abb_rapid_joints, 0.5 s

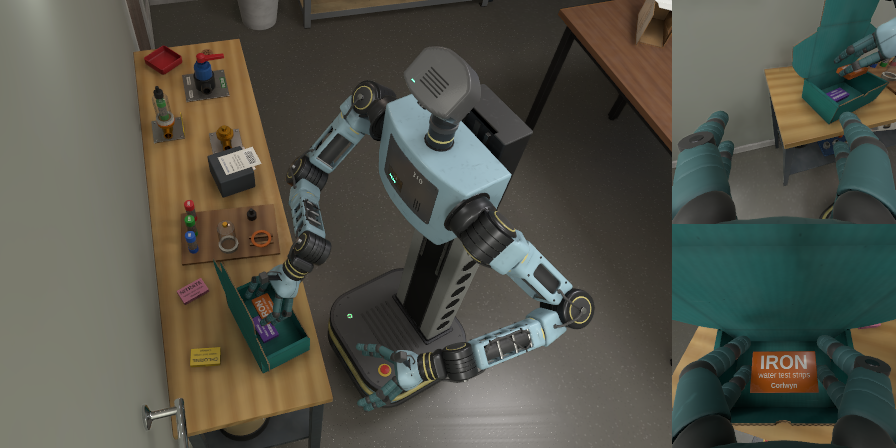R joints 40 7 -59 99 4 -93 150, 530 18 128, 64 0 -77, 0 -100 0, 69, tips 19 -43 131, 19 43 131, -19 43 131, -19 -43 131. L joints -49 38 34 134 84 -39 51, 407 307 161, 77 -45 -45, -50 -87 0, 112, tips 19 66 131, 19 -66 131, -19 -66 131, -19 66 131. Torso joints 720. Base. Camera 768 670 1470, -32 -48 -82, -86 50 5
T_ROB_R: MoveAbsJ [40.3,7.0,-59.3,98.6,3.9,-92.7,149.8], vmax, fine, tool0;
T_ROB_R: g_MoveTo 68.9;
T_ROB_R: Set_thumb [18.6,-42.6,131.1];
T_ROB_R: Set_index [18.6,42.5,131.2];
T_ROB_R: Set_middle [-18.6,43.4,131.0];
T_ROB_R: Set_ring [-18.6,-43.3,130.8];
T_ROB_L: MoveAbsJ [-48.8,37.9,34.3,134.5,84.1,-38.8,50.8], vmax, fine, tool0;
T_ROB_L: g_MoveTo 111.7;
T_ROB_L: Set_thumb [18.6,66.1,131.0];
T_ROB_L: Set_index [18.6,-66.1,131.0];
T_ROB_L: Set_middle [-18.6,-66.0,131.1];
T_ROB_L: Set_ring [-18.6,66.1,131.0];
Set_torso [719.7];
Set_base [0.0,0.0,0.0];

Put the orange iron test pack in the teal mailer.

T_ROB_R: MoveAbsJ [37.5,7.0,-61.1,92.9,1.2,-85.6,151.4], vmax, fine, tool0;
T_ROB_R: g_MoveTo 69.3;
T_ROB_R: Set_thumb [18.6,-42.5,131.4];
T_ROB_R: Set_index [18.6,42.8,131.2];
T_ROB_R: Set_middle [-18.6,34.6,131.0];
T_ROB_R: Set_ring [-18.6,-35.3,130.8];
T_ROB_L: Set_index [18.6,-66.2,131.0];
T_ROB_L: Set_middle [-18.6,-66.2,131.0];
T_ROB_L: Set_ring [-18.6,66.2,131.0];
Set_base [0.0,0.1,0.0];
